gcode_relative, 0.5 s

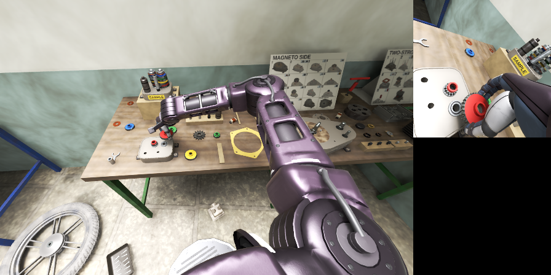R 579 -91 98, 0 0 -100, 99 16 0, 50, tips 13 6 105, 20 68 106, 5 69 105, -8 35 47, -18 35 43. Base. Head -29 49. Camera 120 -40 556, 58 -31 -75, -48 -88 0

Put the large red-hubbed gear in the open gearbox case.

G91 G1 X-1.1 Y23.7 Z-30.1 A0.1 B0.0 C1.0 S34.8
